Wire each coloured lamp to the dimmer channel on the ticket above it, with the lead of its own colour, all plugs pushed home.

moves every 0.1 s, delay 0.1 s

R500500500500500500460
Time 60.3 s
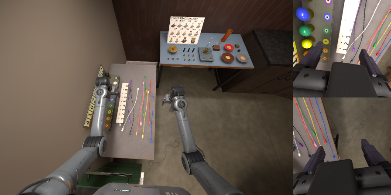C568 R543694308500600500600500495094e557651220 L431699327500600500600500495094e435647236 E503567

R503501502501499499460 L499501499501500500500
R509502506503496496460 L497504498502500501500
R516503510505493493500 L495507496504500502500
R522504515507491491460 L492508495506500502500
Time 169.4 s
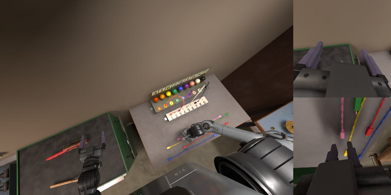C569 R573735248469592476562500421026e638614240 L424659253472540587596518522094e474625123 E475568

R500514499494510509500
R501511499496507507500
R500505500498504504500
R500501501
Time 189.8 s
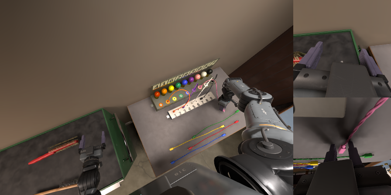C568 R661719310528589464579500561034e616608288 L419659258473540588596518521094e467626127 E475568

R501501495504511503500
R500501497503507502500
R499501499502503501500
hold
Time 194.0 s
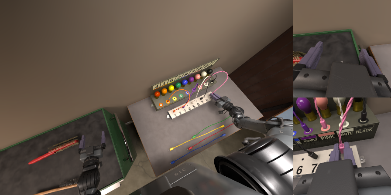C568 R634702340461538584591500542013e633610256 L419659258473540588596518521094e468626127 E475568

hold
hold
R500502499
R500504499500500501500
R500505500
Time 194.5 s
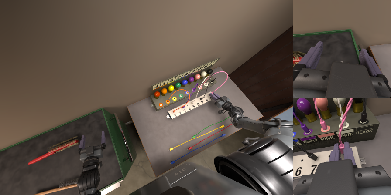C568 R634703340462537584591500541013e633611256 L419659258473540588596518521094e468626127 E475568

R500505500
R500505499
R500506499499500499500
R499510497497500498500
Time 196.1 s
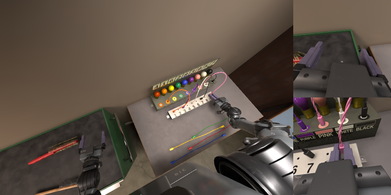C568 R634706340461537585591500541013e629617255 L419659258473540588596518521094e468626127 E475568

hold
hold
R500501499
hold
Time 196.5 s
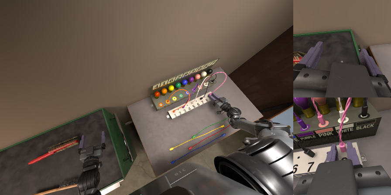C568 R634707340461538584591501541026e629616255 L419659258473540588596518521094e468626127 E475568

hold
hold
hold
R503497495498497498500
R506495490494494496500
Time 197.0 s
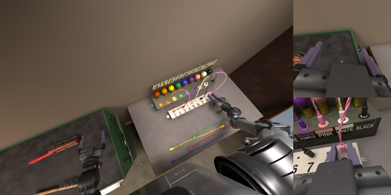C568 R634707340461538584591501541026e629616255 L419659258473540588596518521094e468626127 E475568

R510492485491491495500
R512490482489488494500e516464514
R513489481488487492500
R515488482489487492500
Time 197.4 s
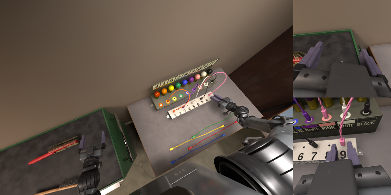C568 R638703333453553571583500555026e638599261 L419659258473540588596518521094e467626127 E475568

R517489482489487492500
R518491483489488491500
R519492485490487490500
R519493486490487489500
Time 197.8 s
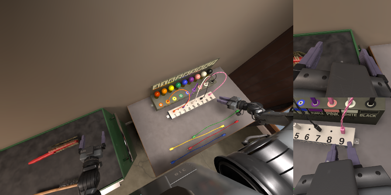C568 R645699326450568553573500568026e640589265 L419659258473540588596518521094e467626127 E475568

R519494487491488489500
R520495488491487489500
R521496488491487489500
R522497489492488488500
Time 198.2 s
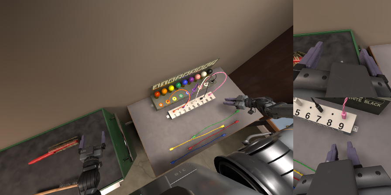C568 R655696319455584530556500583026e641576270 L419659258473540588596518521094e467626127 E475568

R521498490493488487500
R520499490494487487500
R521499491494487487500
R521500492495488486500
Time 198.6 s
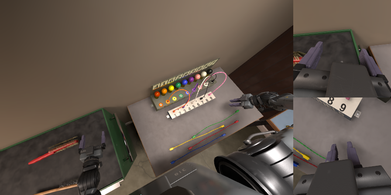C568 R663695315466593516541500591026e641571272 L419659258473540588596518521094e468626127 E475568

R520502492496488486500
R519503492496487486500
R519503493496487486500
R519503494497488486500
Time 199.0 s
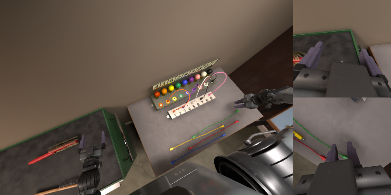C568 R672695311484599504523499597026e640568274 L419659258473540588596518521094e468626127 E475568

R518505494498488486500
R517506494499487485500
R516507494500487485500
R516507495500488486500
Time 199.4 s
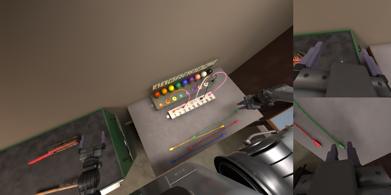C568 R680697308506600500503500600026e640568274 L419659258473540588596518521094e468626127 E475568

R515508496501488486500
R513509497502488486500
R511511497503488486500
R510512496504488486500
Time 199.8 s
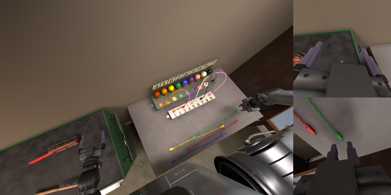C568 R687701307527596504484500599026e640570274 L419659258473540588596518521094e468626127 E475568

R509513497504488486500
R507513499504488486500
R505514499505488487500
R503514499506488488500
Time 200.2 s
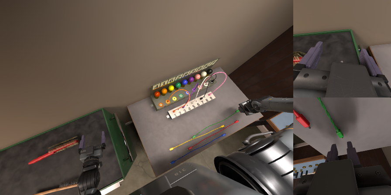C568 R691707305545588516466500594026e640575272 L419659258473540588596518521094e468626127 E475568

R502512499505490490500
R500508500504492492500
R500504501
R500502500501499499500
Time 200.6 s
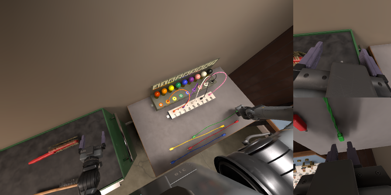C568 R692712305555578530451500587026e641583268 L419659258473540588596518521094e468626127 E475568

hold
hold
R500507500500498500500
R501513500500496501500
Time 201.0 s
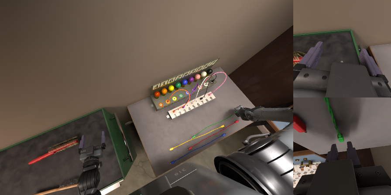C568 R692712305555577531450500587026e640584268 L419659258473540588596518521094e468626127 E475568

R500514499
R500511500500499500500
R500507501
hold
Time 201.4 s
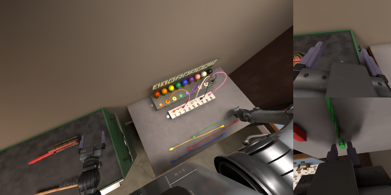C568 R692718305553578533447500585026e640590266 L419659258473540588596518521094e468626127 E475568

hold
hold
R500500500500500500474
hold
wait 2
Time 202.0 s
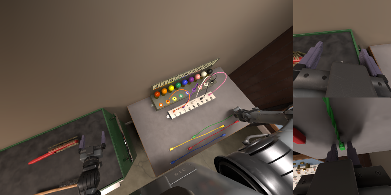C568 R692718305553578533447500585022e639591266 L419659258473540588596518521094e468626127 E475568

hold
hold
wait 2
R499493499499503502500
R497486499497506505500
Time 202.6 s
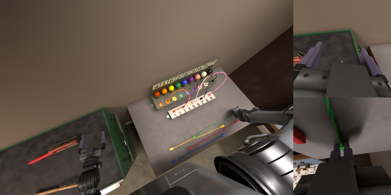C568 R692718305553578533447500585013e639591266 L419659258473540588596518521094e468626127 E475568

R492479500495510508500
R486476498494512510500
R480475498495513512500
R475477497495514512500
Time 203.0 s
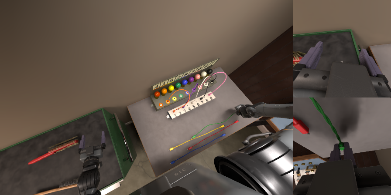C568 R688710304548585522459500591013e641578270 L419659258473540588596518521094e467626127 E475568

R472478497496514512500
R469479497497513513500
R468481496497513513500
R467482497497514513500
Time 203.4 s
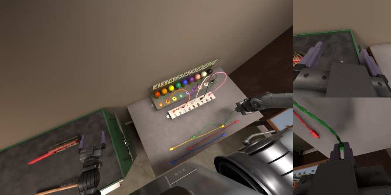C568 R676700303535593508479499598013e639563275 L419659258473540588596518521094e468626127 E475568

R465483498498514513500
R463483498499513513500
R462484498500513513500
R462485498500513513500
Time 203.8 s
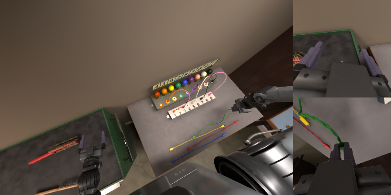C568 R661692302517599500500500600013e637553277 L419659258473540588596518521094e468626127 E475568

R461486499501513512500
R459486500502513512500
R458487500503513513500
R458488501503513513500
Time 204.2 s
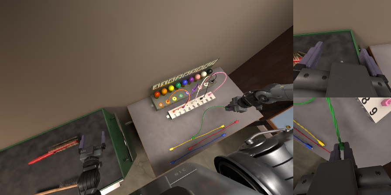C568 R643685302498600501521500598013e636544276 L419659258473540588596518521094e468626127 E475568

R457489502503513512500
R457489504504513512500
R456490505505513512500
R456491506506513511500
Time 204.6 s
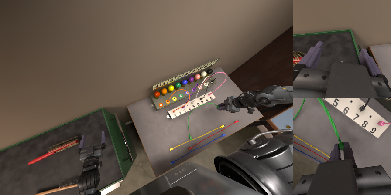C568 R624680303480598509540500592013e636539273 L419659258473540588596518521094e468626127 E475568

R455493508507514511500
R455495510507514511500
R455497513507513510500
R456500516508513510500
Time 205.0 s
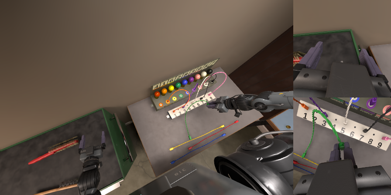C568 R604677306468592524559500581013e638540270 L419659258473540588596518521094e468626127 E475568

R458504519508513510500
R461507521509513509500
R465511525510513508500
R469515528510513508500
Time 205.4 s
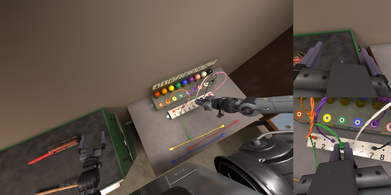C568 R585678315462582542574500567013e640552271 L419659258473540588596518521094e468626127 E475568

R474520529510513507500
R479523529509513506500
R484522525509511505500
R489519520508509504500
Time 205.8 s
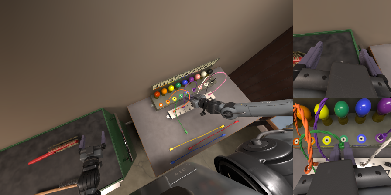C568 R573687328464571561586500551013e639575274 L419659258473540588596518521094e468626127 E475568

R494515513505507503500
R497510508503504501500
R499505504502502500500
hold
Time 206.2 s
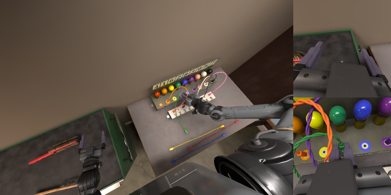C568 R569694335468563570591500542013e636589274 L419659258473540588596518521094e468626127 E475568

hold
hold
hold
hold
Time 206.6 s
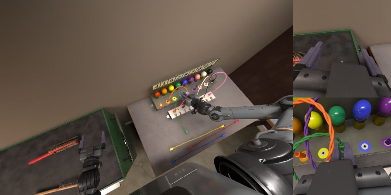C568 R569694335468563571591500541013e636589274 L419659258473540588596518521094e468626127 E475568

hold
R499502500501500500500
R499505500
R499506499
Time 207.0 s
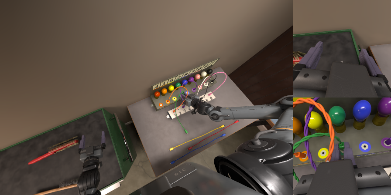C568 R569694335468563571591499541013e636590274 L419659258473540588596518521094e467626127 E475568

R500505500
R500505499
R500506498499500500500
R500510497498500499500
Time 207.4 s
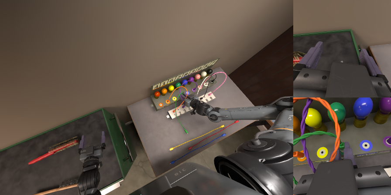C568 R569696335468562572591499541013e635592274 L419659258473540588596518521094e467626127 E475568

R500514495497500498500
R500515494496500498500
R500516493495499498500
hold
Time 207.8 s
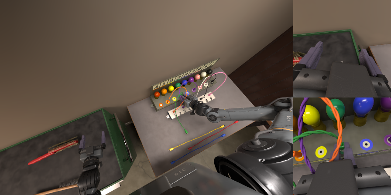C568 R569699335469563572591499540013e634594274 L419660259473540588596518521094e467626127 E475568

hold
R500507496498500499500
R500502498500500500500
R500501499
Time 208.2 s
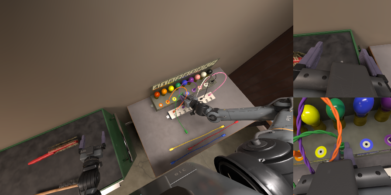C568 R569699335468562571591500541013e634594274 L419660259473540588596518521094e467626127 E475568

hold
hold
R500501499500500500513
hold
hold
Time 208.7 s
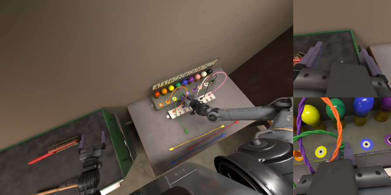C568 R569698335468562572591500541013e635594274 L419659258473540588596518521094e468626127 E475568

hold
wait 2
L500499500
Re498499501 L500497500e500497500
Re497499501 L500494500e500493500
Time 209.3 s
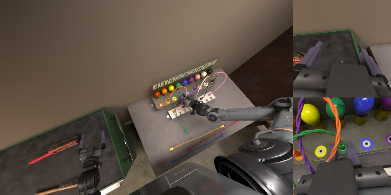C568 R569699334468562571591500541026e634594274 L419659258473540588596518521094e468626127 E475568

R499501501e496499499 L500490500e500489500
Re495499499 L500487500e500487500
Re494498499 L500485500e500485500
Re494497498 L500483500e500482500
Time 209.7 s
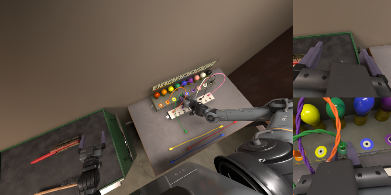C569 R572705333467562571591500542026e636599273 L422660256473540587596518522094e472627125 E475568

Re493497498 L500482500e500481500
Re492496498 L500481500e500481500
Re492496498 L500481500e500480500
Re491496497 L500481500e500480500
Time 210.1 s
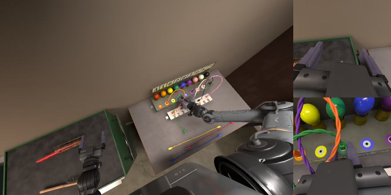C569 R573715330468562571591500541026e634608269 L423663254473540588596518521094e472629123 E475568

Re492496497 L500482500e500481500
Re492496498 L500484500e500483500
Re493496498 L500486500e500486500
R500499500e495497498 L500488500e500489500
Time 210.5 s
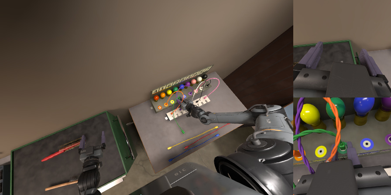C569 R572721333468562571591500542026e629612271 L422661256473540587596518522094e472627125 E475568

Re496497499 L500491500e500492500
L500495500e500495500
hold
hold
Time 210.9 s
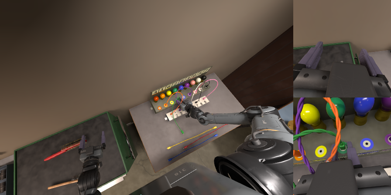C568 R570728333468562571591500542026e625619270 L420664256473540587596518522094e469630125 E475568

R505495489496499498500
R510491477492499496500
R517488467489499495500
R519485458486499494500
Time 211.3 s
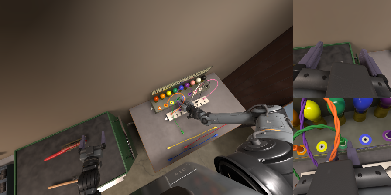C568 R572726328469567567591499542026e629614271 L420664256473540587596518522094e469630125 E475568

R519482454484499493500
R517481454484498492500
R515482455484498492500
R512484455483499492500
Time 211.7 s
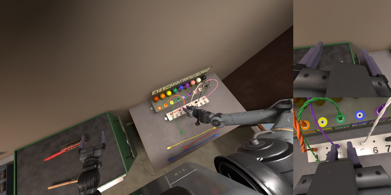C568 R581718306477585547590500545026e639591272 L420664256473540587596518522094e469630125 E475568

R508486456483499492500
R505489458483498492500
R501494460483498492500
R497500461484499491500
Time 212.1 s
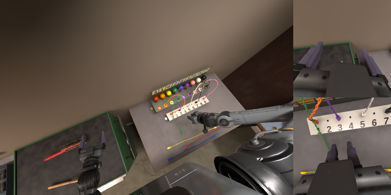C568 R584712289486596526589500546026e640583272 L420664256473540587596518522094e469630125 E475568

R492508463484499491500
R490515468483498492500
R489522474483498491500
R489527479484499490500e475548511
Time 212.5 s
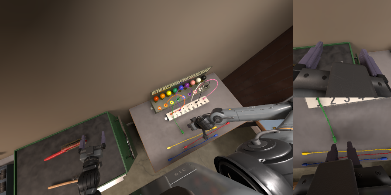C568 R582715273499600502587500549026e638590274 L420664256473540587596518522094e469630125 E475568

R489531484484499491500
R491534489483499491500
R493535492483499490500
R493534495485499491500
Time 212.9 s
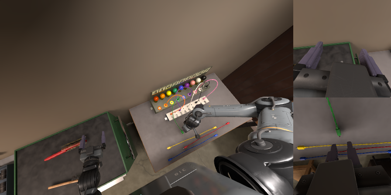C568 R578729265513597477586500550026e625612278 L420664256473540587596518522094e470630125 E475568

R496528497488499493500
R499521499491499494500
R500511500495499496500
R499503500
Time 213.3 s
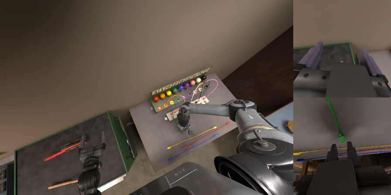C568 R576741264524588460586500551026e609627280 L420664256473540587596518522094e470630125 E475568

hold
hold
R501508501500501500500
R502515500
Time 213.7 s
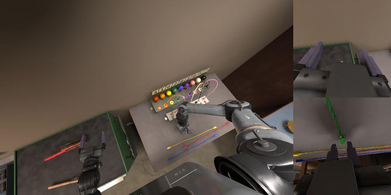C568 R576742264525587458585500552026e607628280 L420664256473540587596518522094e469630125 E475568

R501515499500501500500
R500512500
R500507501
hold
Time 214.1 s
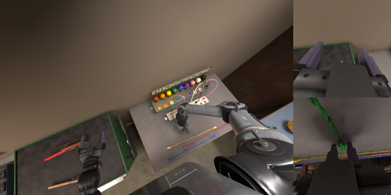C568 R577748264525587458586500551026e604631279 L420664256473540587596518522094e469630125 E475568

hold
R500500500500500500474
hold
hold
hold
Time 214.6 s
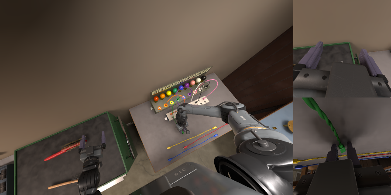C568 R576749264525587458586500551018e604631279 L420664256473540587596518522094e469630125 E475568

hold
R501500500
hold
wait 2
R500496499503501502500
